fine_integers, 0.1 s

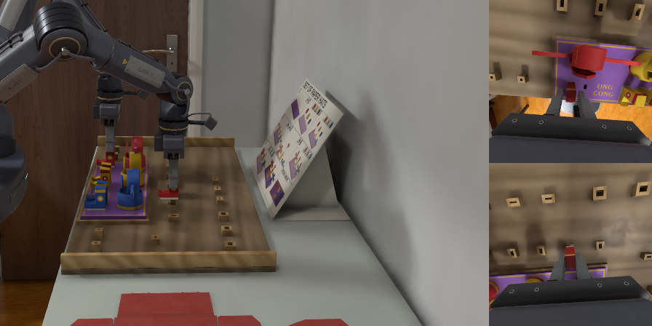R 547 -106 82, 1 0 -100, 0 -100 0, 18. L 383 164 89, -1 -1 -100, 0 -100 1, 29. Base. Camera 515 -1694 631, 12 95 -30, 99 -11 4
54742,-10628,8194,-31381,19,-100,1800,38342,16401,8948,31325,27,-149,2913,0,0,0

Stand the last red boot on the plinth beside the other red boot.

54446,-10245,12857,-31401,15,-104,1417,38253,16617,13176,31333,24,-159,2913,-4,-18,-3
